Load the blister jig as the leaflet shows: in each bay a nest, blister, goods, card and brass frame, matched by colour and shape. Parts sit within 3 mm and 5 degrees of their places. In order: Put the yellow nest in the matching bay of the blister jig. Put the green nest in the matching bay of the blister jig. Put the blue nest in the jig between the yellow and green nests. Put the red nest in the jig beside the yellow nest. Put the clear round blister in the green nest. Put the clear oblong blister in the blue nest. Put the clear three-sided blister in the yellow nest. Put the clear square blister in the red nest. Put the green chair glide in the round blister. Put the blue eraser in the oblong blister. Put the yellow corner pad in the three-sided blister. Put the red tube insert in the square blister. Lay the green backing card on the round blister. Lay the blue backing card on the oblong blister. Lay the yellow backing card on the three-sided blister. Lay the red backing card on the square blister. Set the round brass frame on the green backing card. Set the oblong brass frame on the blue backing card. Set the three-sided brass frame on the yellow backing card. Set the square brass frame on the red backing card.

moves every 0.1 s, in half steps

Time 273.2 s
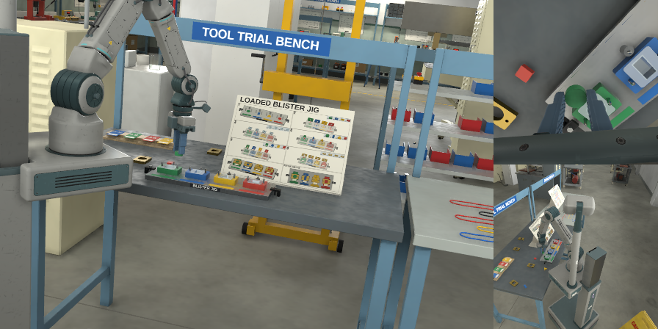C515 R456626729500600500555500416026e420493699

R470512427500506500500
R483526460
R492534486
R498526499
hold
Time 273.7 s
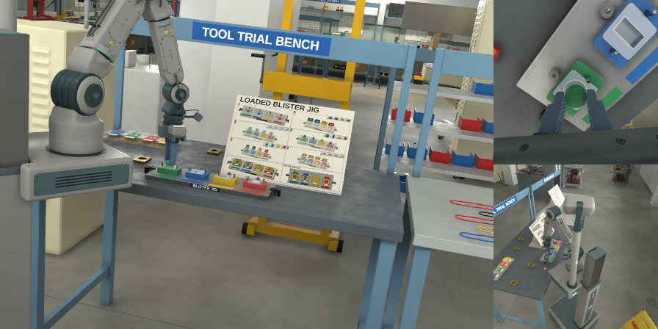C515 R452632719500600500552500415026e423493697

hold
hold
R502502501
R502504501
R501506503
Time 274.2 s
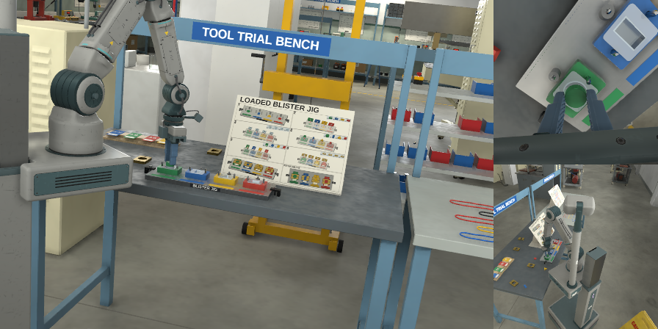C515 R452632719500600500553500415026e424493697

R499510502
R500510500
R501508498
R502508501
R500506500
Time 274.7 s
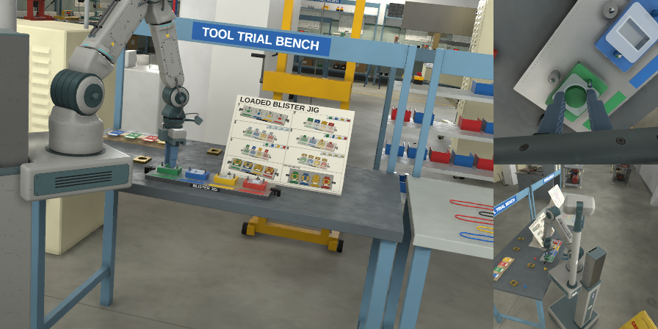C515 R452635719500600500553500415026e425495699

R500504500
hold
hold
R500500500500500500510
R500500500500500500506
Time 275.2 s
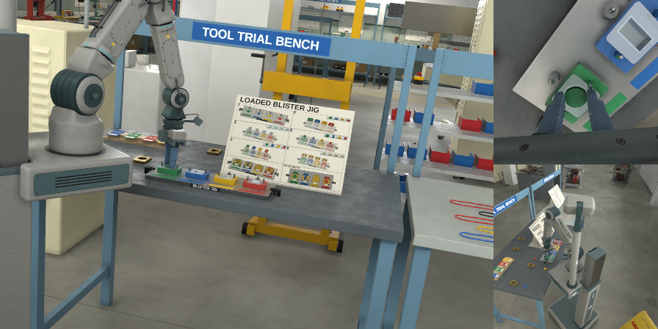C515 R452635719500600500553500415036e426495699

hold
hold
hold
hold
R500480500
R497462501
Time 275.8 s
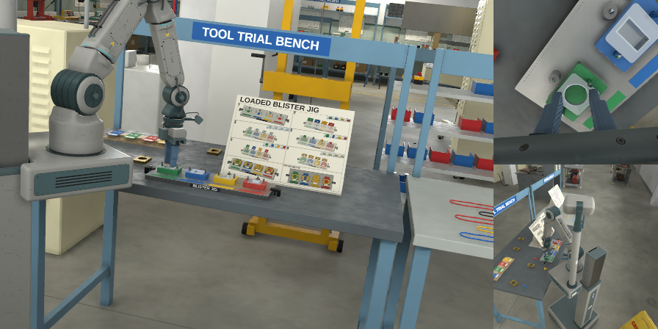C515 R452633719500600500552500415032e425494698

R478460509
R450470520500500500495
R422478531498498499500
R400484539
R390490544500498500500
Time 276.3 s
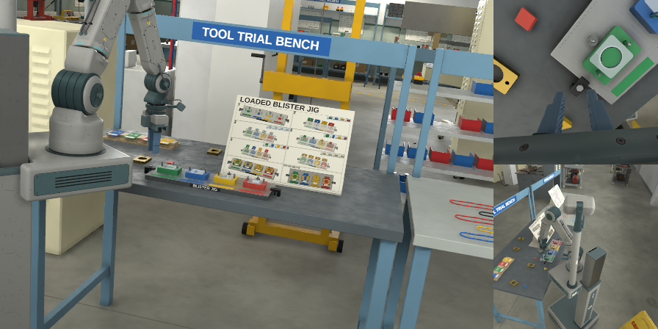C515 R433626727501600500553500415027e410488697

R387494545e422496514
R387494545500498500500
R384496546
R384500546499498502500
R387502545499498502500
